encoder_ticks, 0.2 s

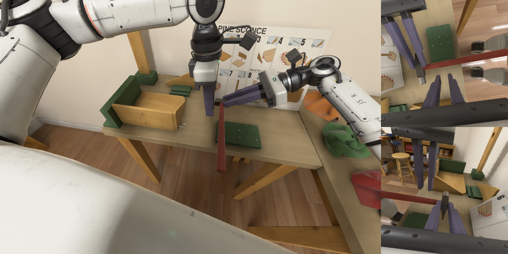R joints 68 23 -58 67 -63 78 -68, 528 25 102, -19 84 -50, 98 22 -1, 21. L joints 102 31 -88 99 103 -88 -11, 449 70 118, 2 -15 -99, -99 -16 0, 21. Torso joints 292. Base. Head 20 52. Camera 141 27 414, 58 21 -79, 34 -94 0
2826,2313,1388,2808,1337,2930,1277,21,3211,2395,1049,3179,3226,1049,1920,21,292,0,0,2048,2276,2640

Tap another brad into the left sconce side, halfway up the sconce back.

2852,2334,1406,2735,1359,2997,1231,0,3184,2346,1064,3107,3221,1135,1896,17,290,0,0,2048,2275,2640
